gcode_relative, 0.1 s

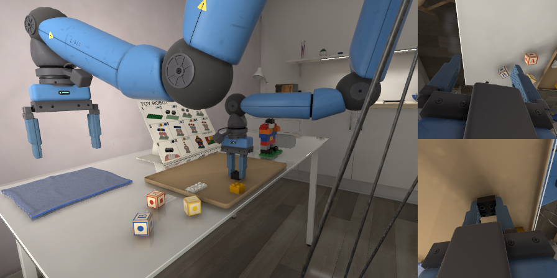R 435 -83 23, 0 0 -100, -99 -16 0, 30. L 509 373 183, 0 0 -100, 0 -100 0, 94. Base. Camera -17 484 276, 70 -69 -19, -70 -71 -3

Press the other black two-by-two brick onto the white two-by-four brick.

T1 G91 G1 X0.0 Y0.0 Z0.0 A0.0 B0.0 C0.0 S1.3
